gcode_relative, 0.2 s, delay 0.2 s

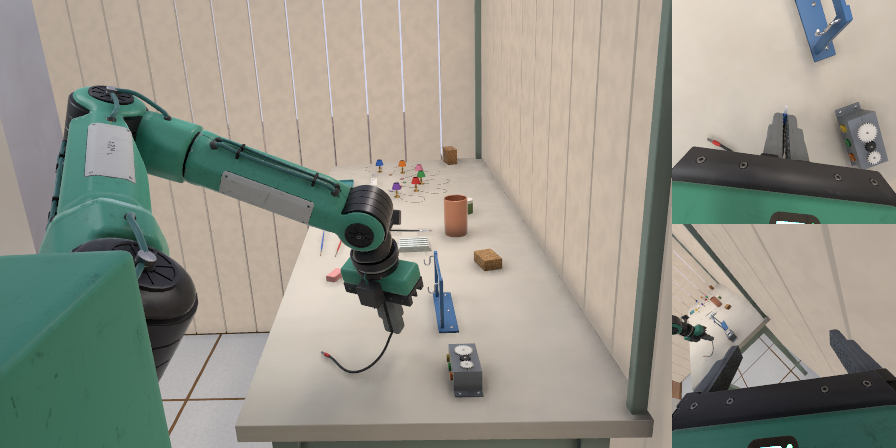R 525 -33 1087, 41 84 -36, 79 -52 -31, 110. L 292 673 856, 15 28 -95, 87 -49 -1, 5. Camera 308 -167 1315, -11 94 -32, 99 8 -8

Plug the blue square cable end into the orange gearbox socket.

T2 G91 G1 X2.0 Y-18.7 Z-2.3 A0.4 B2.6 C-10.6 S0.0
